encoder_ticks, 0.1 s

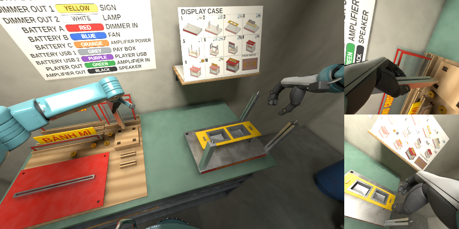R joints 68 79 -46 122 72 -81 40, 439 -360 371, 0 0 -100, 100 0 0, 36, tips 15 21 124, 21 72 125, 4 72 126. L joints 79 38 -83 88 35 -84 48, 587 294 224, -5 44 -89, -100 -8 2, 19, tips 15 -30 125, 22 -64 126, 4 -64 125. Torso joints 408. Base. Head 0 45. Camera 120 0 648, 71 0 -70, 0 -100 0
2824,2944,1526,3436,2869,1131,2507,36,15,21,124,21,72,125,4,72,126,2944,2482,1100,3045,2447,1090,2590,19,15,-30,125,22,-64,126,4,-64,125,408,0,0,2048,2049,2556

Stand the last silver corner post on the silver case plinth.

2824,2944,1526,3436,2869,1131,2506,36,15,21,124,21,71,125,4,72,126,2946,2492,1115,3066,2483,1158,2531,4,17,-51,118,20,-51,122,4,-57,122,408,0,0,2048,2050,2556
